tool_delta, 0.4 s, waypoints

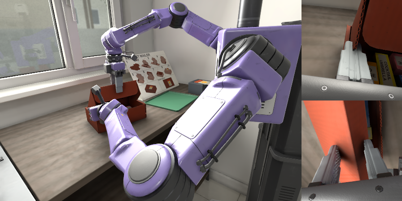R -164 218 773, -6 100 8, 58 9 -81, 41. L -249 287 692, -57 25 78, 81 0 59, 2. Base. Camera 382, -2 35 94, 100 4 0

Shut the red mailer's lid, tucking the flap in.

R500502507499500500498 L502500500500500500522
